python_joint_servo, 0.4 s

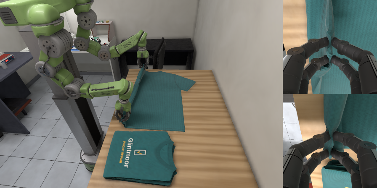R joints 5 -38 60 80 116 152 113, 329 -221 62, -21 0 -98, 98 -2 -21, 0, tips 18 -4 147, 18 11 146, -18 8 147, -18 -8 147. L joints 11 -28 69 75 113 156 -79, 424 266 150, 0 0 -100, 100 -2 0, 0, tips 19 8 147, 18 -8 147, -18 -8 147, -18 9 147. Torso joints 827. Base. Camera 573 -866 809, -13 76 -64, 99 11 -7
right.servo_j([0.080, -0.661, 1.048, 1.403, 2.019, 2.650, 1.969])
right.gripper.move(0.000)
right.move_thumb(0.018, -0.004, 0.147)
right.move_index(0.018, 0.011, 0.146)
right.move_middle(-0.018, 0.008, 0.147)
right.move_ring(-0.018, -0.008, 0.147)
left.servo_j([0.196, -0.492, 1.212, 1.300, 1.980, 2.717, -1.378])
left.gripper.move(0.000)
left.move_thumb(0.019, 0.008, 0.147)
left.move_index(0.018, -0.008, 0.147)
left.move_middle(-0.018, -0.008, 0.147)
left.move_ring(-0.018, 0.009, 0.147)
torso.move(0.827)
base.move(0.000, 0.000, 0.000)

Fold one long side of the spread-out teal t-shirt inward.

right.servo_j([0.079, -0.676, 1.049, 1.415, 2.017, 2.652, 1.969])
right.move_thumb(0.018, 0.027, 0.125)
right.move_index(0.018, -0.030, 0.117)
right.move_middle(-0.018, -0.036, 0.114)
right.move_ring(-0.018, 0.034, 0.115)
left.servo_j([0.197, -0.494, 1.213, 1.302, 1.980, 2.717, -1.378])
left.move_thumb(0.018, -0.023, 0.126)
left.move_index(0.018, 0.035, 0.115)
left.move_middle(-0.018, 0.034, 0.115)
left.move_ring(-0.018, -0.035, 0.114)
base.move(0.004, 0.000, 0.000)
